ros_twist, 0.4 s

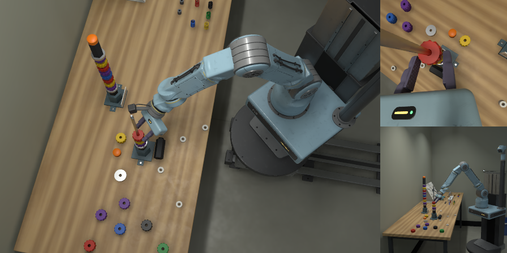R 611 -210 901, 74 -6 -67, -9 -100 -1, 43. Base. Camera 760 268 2211, -21 -27 -94, -80 60 1

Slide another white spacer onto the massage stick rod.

twist: {linear: {x: -0.076, y: 0.114, z: -0.095}, angular: {x: 0.02, y: 0.01, z: -0.28}}
gripper: {position: 0.034}
cmd_vel: {linear: {x: 0.000, y: 0.000}, angular: {z: 0.000}}
